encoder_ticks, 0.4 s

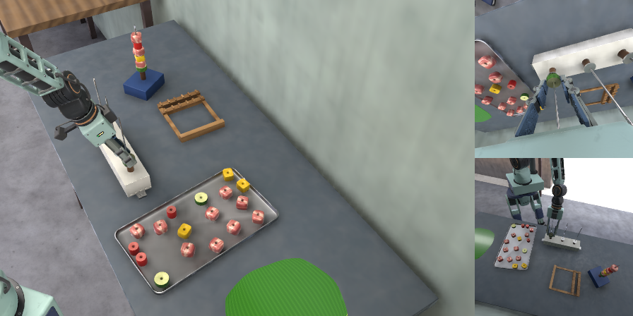R joints -26 36 -19 113 -19 20 68, 548 8 112, 27 -25 -93, 64 77 -2, 33. Torso joints 376. Base. Camera -187 -550 1042, 65 22 -73, 33 -95 1
1755,2455,1831,3337,1833,2279,2824,33,376,0,0,2048

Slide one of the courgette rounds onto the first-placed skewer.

1755,2464,1830,3339,1833,2267,2826,30,376,0,0,2048
